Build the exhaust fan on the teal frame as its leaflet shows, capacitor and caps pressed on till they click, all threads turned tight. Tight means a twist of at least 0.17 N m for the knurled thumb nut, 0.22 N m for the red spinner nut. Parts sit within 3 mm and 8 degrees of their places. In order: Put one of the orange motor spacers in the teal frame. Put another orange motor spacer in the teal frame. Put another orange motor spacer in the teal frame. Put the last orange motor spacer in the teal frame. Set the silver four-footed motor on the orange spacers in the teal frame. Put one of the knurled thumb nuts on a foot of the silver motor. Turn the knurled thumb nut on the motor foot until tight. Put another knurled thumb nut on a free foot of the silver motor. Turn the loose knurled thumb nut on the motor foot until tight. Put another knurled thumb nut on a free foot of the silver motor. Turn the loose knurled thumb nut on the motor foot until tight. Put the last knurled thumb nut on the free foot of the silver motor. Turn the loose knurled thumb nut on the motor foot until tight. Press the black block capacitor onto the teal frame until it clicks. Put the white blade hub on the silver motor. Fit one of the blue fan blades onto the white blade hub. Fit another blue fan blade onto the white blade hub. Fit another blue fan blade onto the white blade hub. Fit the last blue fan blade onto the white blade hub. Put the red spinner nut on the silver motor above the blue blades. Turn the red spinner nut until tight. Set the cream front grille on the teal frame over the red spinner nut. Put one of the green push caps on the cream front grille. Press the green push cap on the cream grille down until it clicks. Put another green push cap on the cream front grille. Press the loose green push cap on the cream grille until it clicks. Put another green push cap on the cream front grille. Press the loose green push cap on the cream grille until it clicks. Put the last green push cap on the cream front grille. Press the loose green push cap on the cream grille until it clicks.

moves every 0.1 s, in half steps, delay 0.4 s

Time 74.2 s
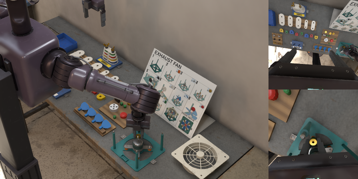C540 R498854578500600500596500473024e503738519 L446747672500600500573500431110e371667664

R500498500500462500500
R496500501500414500500
R496500501500394500500e507488516
R496498499500390500500
R498496500500390500500
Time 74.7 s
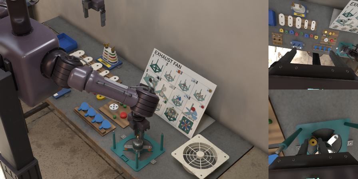C540 R499854578500600500567500426031e502741517 L446747672500600500573500431110e371667664

R496498497500392500500
R496498499500392500500
R498498500500398500490e507486517
R498498500500434500500
R496498499500480500500
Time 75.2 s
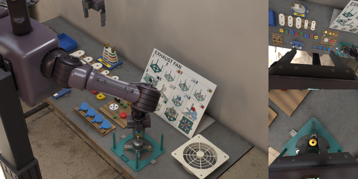C540 R499854579500600500599500516031e503738520 L446747672500600500573500431110e371667664

R496498499500538500500
R498498500500584500500
R498498500500604498495
R498498500500608498500
R498498500500610500500e496510497
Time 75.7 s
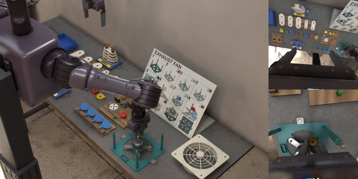C540 R498854579500600500576500565027e505735522 L446747672500600500573500431110e371667664

R498498500500610500500
R498498500500608500500
R498498500500602500510
R498498500500568500507
R498498500500528500500
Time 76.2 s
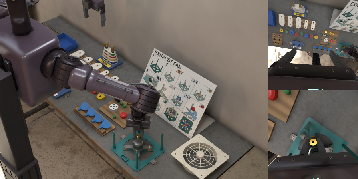C540 R498854578500600500596500472024e503738519 L446747672500600500573500431110e371667664

hold
hold
R498498502500500500500
hold
hold
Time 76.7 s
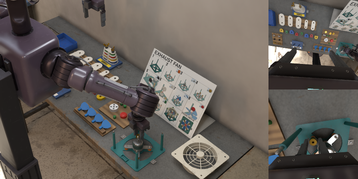C540 R499854578500600500562500421034e502741517 L446747672500600500573500431110e371667664

hold
R496498499500454498500
R496498499500408498500
R498498500500392500500e507486516
R498498500500392500500
R498498500500392500500
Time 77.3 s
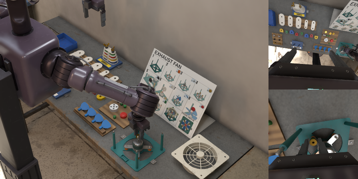C540 R499854579500600500562500421031e502741518 L446747672500600500573500431110e371667664

R496500497500390500500
R496498499500392500500
R496498499500398500490
R498498500500432500500e505492517
R498498500500480500500
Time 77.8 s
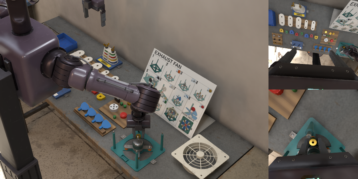C540 R499854579500600500600500506031e503738520 L446747672500600500573500431110e371667664

R496498501500538500500
R498498502500586500500
R498498502500606500495
R498498502500610498500
R498498502500610498500
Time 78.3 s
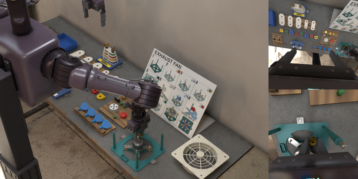C540 R498854578500600500573500569024e505735522 L446747672500600500573500431110e371667664

R498498502500608500500e496510497
R498498502500608500500
R498498502500602498510
R500498502500568498507
R500498500502520500500
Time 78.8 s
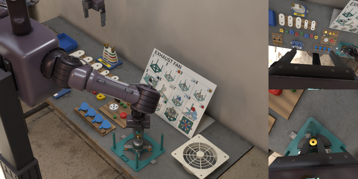C540 R498854578500600500598500482023e503739519 L446747672500600500573500431110e371667664

R500498500502462500500
R496498497500414500500
R496498499500394498500
R496498499500392498500e509486520
R496498499498392500500
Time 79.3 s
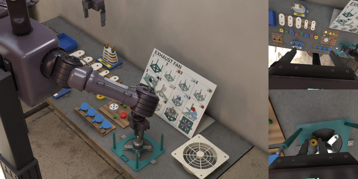C540 R499854579500600500564500423031e502741517 L446747672500600500573500431110e371667664

R498498500500392500500
R498498500500392500500
R498498500500398500490
R496498499500434500500
R496498499500478500500
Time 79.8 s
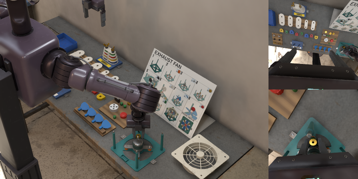C540 R498854579500600500600500506030e504737520 L446747672500600500573500431110e371668664

R496498499500538500500
R498498500500586500500
R498498502500606500500
R498498502500608500500e496512499
R498498502500608500496
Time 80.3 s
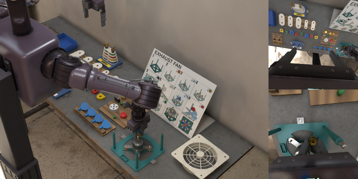C540 R498854578500600500572500569025e505735522 L446747672500600500573500431110e371668663

R498498502500610500500
R498498500500610498500
R498498500500602498510
R498498500500566500508
R498498500500522500500
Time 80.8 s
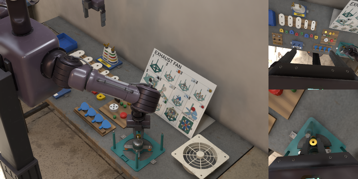C540 R498854578500600500599500483023e503738519 L446747672500600500573500431110e371667664

R498498500500462500500
R498498500500414500500e507488516
R498498500500394500500
R498498500500392498500
R496498499500392498500
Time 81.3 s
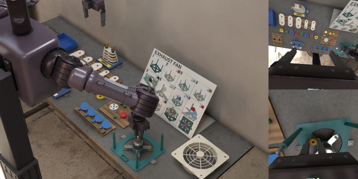C540 R498854578500600500564500423027e502741517 L446747672500600500573500431110e371667664

R496498499500392500500
R496498499500392500500
R498498500500398500489e507486519
R498498500500432500500
R498498502500480500500
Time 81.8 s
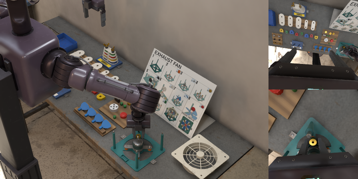C540 R499854579501600500600499506031e503738520 L446747672500600500573500431110e371667664

R496500499500538500500
R498498502500586500500
R498498502500606500500
R498498502500608500497
R498498502500608500500
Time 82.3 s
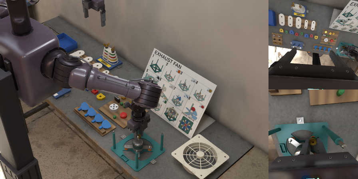C540 R498854578500600500573500569023e505735522 L446747672500600500573500431110e371667664

R498498502500610498500e496510497
R498498502500610498500
R500498502500602500508
R500498502500568500500
R500498500500522498500
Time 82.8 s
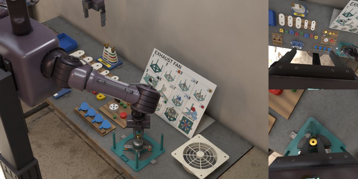C540 R498854578500600500599500483023e503739519 L446747672500600500573500431110e371667664

R498498500500462498500
R496498499500414500500
R496498499500394500500
R496498497500390500500
R498498500500390500500e509484518
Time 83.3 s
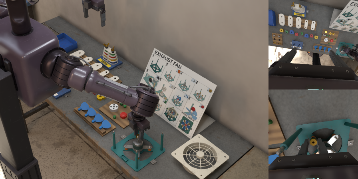C540 R499854579500600500564500423031e502741518 L446747672500600500573500431110e371667664

R498498500500392500500
R498498500500392500500
R496498499500398500490
R496498499500434500500
R498498500500480500500
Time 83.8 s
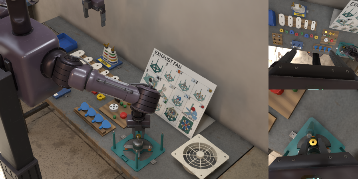C540 R499854579500600500600500506031e504738520 L446747672500600500573500431110e371667664

R498498500500538500500
R496498499500584500500
R498500502500604500500
R498498502500610500497e496512499
R498498502500610498500
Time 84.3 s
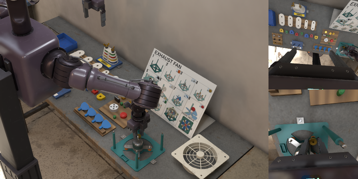C540 R499854578500600500573500569031e505735522 L446747672500600500573500431110e371668664

R498498502500608498500
R498498502500608500500
R498498500500602500508
R500498500500568500500
R500498500500528498500
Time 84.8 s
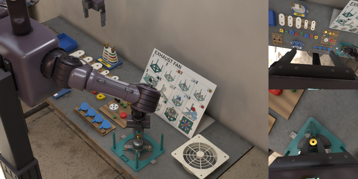C540 R498854578500600500598500483023e503738519 L446747672500600500573500431110e371667664

R498498500500508498500
hold
hold
hold
hold
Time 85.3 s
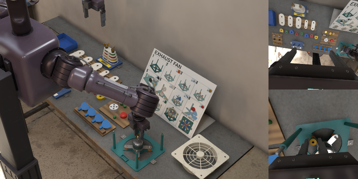C540 R499854578500600500562500422031e502741517 L446747672500600500573500431110e371667664

R498498502500454500500
R498498502500408500500e507488516
R498498500500392500500
R496498499500392500500
R496498499500392500500
R498498498500392500500
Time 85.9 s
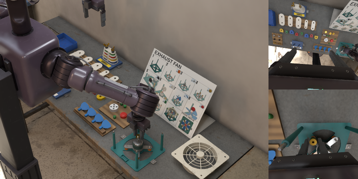C540 R499854579500600500579500438031e502741517 L446747672500600500573500431110e371667664

R498498500500392500500
R496498499500398500490e507486519
R496498499500432500500
R498498502500480500500
R498500500500538500500
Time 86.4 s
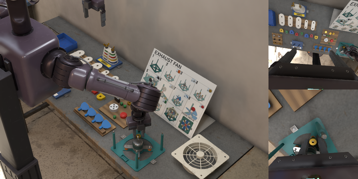C540 R499854578500600500593500536031e504737520 L446747672500600500573500431110e371667664

R496498499500584500500
R498498500500606498497
R498498500500610498500
R498498500500610500500
R498498500500608500500e496510497
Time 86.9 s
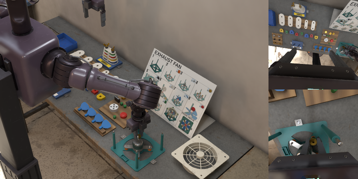C540 R498854578500600500585501552023e504736522 L446747672500600500573500431110e371667664

R498498500500608498500
R498498500500602498508
R498498500500568500500
R498498500500522500500
R498498500500462500500
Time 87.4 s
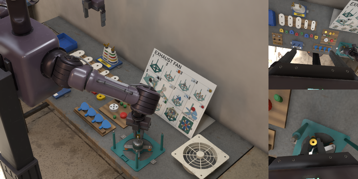C540 R498854578500600500589500454023e503739519 L446747672500600500573500431110e371667664

R498498500500414500500
R498498500500394498500
R496498499500392498500e507488516
R496498499500392500500
R498498502500390500500
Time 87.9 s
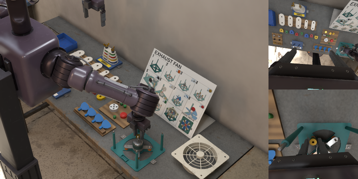C540 R499854578500600500579500438031e502741518 L446747672500600500573500431110e371667664

R498498500500390500500
R496498499500398500490e507486517
R496498499500434500500
R498498502500480500500
R496498499500538500500
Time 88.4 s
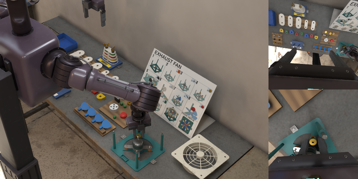C540 R499854579500600500593500536031e504737520 L446747672500600500573500431110e371667664

R496498499500586500500
R498498500500606500500
R498498500500608500497
R498498500500608500500
R498498500500610500500
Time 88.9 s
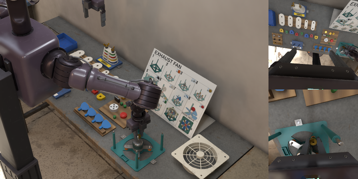C540 R498854578500600500585500552023e504736521 L446747672500600500573500431110e371668663

R498498500500610500500e496510499
R498498500500602500508
R498498500500566500500
R498498500500520500500
R498498500500462500500
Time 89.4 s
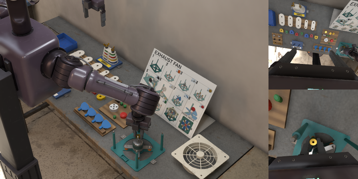C540 R498854578500600500588500453023e503740518 L446747672500600500573500431110e371668663

R498498500500414500500
R496498501500394498500
R496498499500392498500
R496498499500392500500e507488517
R498498500500390500500
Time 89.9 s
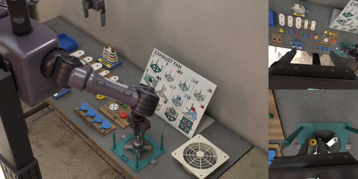C540 R499854578500600500579500438031e502740518 L446747672500600500573500431110e371667664

R498498500500390500500
R498498500500398500490
R496498499500434500500
R496498499500480500500
R498498502500538500500
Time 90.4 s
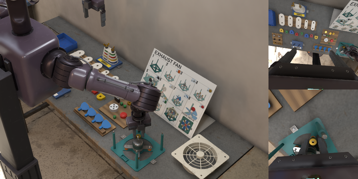C540 R499854578500600500593500536031e504737520 L446747672500600500573500431110e371667664

R498498500500586500500e498508502
R498498502500606500500
R498498502500608500497
R498498502500608498500
R498498502500608498500
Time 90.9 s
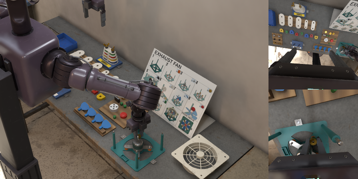C540 R498854578500600500585500552023e504736521 L446747672500600500573500431110e371667664

R498498500500610500500
R498498500500604500508
R498498500500566500500
R500498500500520500500
R500498500500462498500e506492511
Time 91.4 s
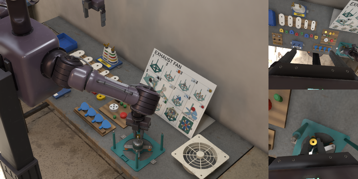C540 R498854578500600500589500454023e503739519 L446747672500600500573500431110e371667664

R496498499500414500500
R496498501500396500500
R496498499500392500500
R496498499500390500500
R496498499500390500500
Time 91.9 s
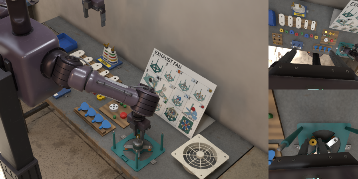C540 R499854578500600500579500438031e502740518 L446747672500600500573500431110e371668664

R498498500500392500500
R498498500500400500490e507484517
R498498500500434500500
R496498499500478500500
R496498499500538500500
